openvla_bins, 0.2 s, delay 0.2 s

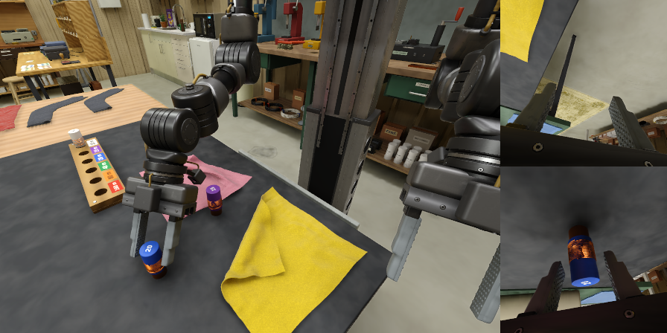R -163 144 382, -15 99 -1, 96 14 -24, 49. L 196 125 240, -25 96 16, 84 29 -45, 66. Base. Camera 1189, -2 -82 -57

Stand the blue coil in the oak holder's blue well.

128 128 128 128 128 128 115 128 128 128 128 128 128 152 128 128 128
